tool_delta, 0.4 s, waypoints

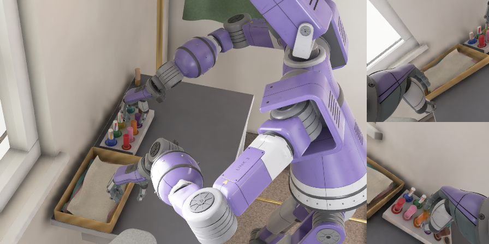R -113 1193 1477, -4 100 0, -97 -4 26, 30, tips 15 24 125, 24 69 125, 6 70 125, -10 40 66. L -100 1162 1100, 0 100 1, 97 1 -25, 42, tips 15 -18 124, 21 -75 125, 4 -75 125, -12 -76 122. Base. Camera 1281, 3 63 78, 100 -4 0

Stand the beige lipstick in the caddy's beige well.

R489504474499501500500t500500500i500500500m500500500r500500499 L500500500500500500501t500500501i500500501m500500500r500500500 B500500500
